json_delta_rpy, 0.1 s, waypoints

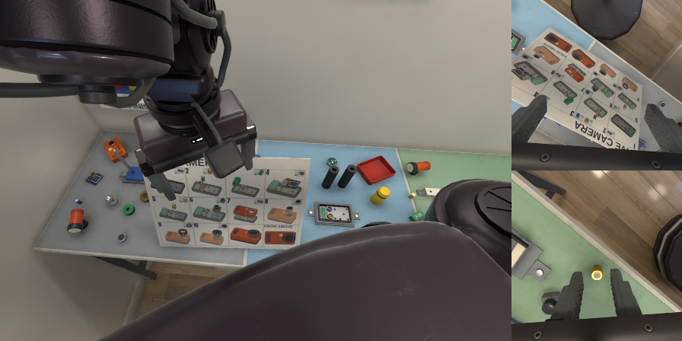R -86 -672 35, 0 0 -100, -26 97 0, 30. L 303 -49 428, 0 0 -100, 0 100 0, 110. Base. Camera 115 -34 716, 49 -23 -84, -43 -90 0

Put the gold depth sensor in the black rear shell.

{"right": {"position": {"x": 0.4, "y": -0.3, "z": -7.3}, "rotation": {"roll": -0.2, "pitch": 0.1, "yaw": -0.2}}, "left": {"position": {"x": -0.5, "y": 0.0, "z": 0.1}, "rotation": {"roll": -0.1, "pitch": -0.1, "yaw": 0.0}}, "base": {"forward": 1.0, "left": 0.4, "turn_left": 0.0}}
